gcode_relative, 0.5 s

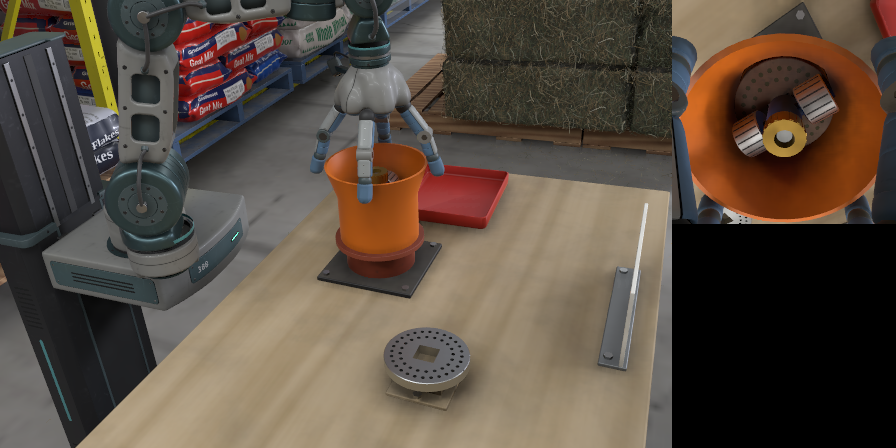R 487 50 179, 0 0 -100, 98 18 0, 160, tips 0 -93 158, 93 0 158, 0 93 158, -93 0 158. Base. Camera 826 -833 605, -37 79 -48, 92 38 -8

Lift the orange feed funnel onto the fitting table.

G91 G1 X0.0 Y0.0 Z0.0 A0.0 B0.0 C0.0 S152.6
M100 (thumb) 0.0 9.1 0.1
M100 (index) -8.5 0.0 0.1
M100 (middle) 0.0 -4.9 0.0
M100 (ring) 8.1 0.0 0.1
